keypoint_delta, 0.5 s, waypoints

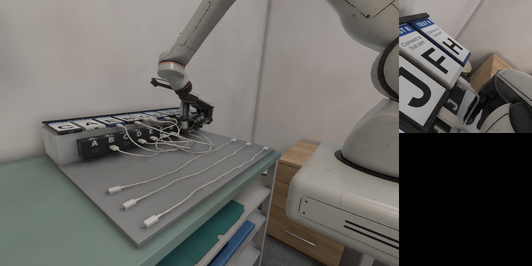R -13 215 783, 4 100 3, 63 -5 78, 7, tips 25 45 154, 25 86 157, 9 62 105, -14 58 93, -30 55 84. Base. Camera 254, 1 27 96, 100 -5 0

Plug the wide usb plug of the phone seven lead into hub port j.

R509477491504500504498500497t499503500i500500500m500500501r500500501l500500500
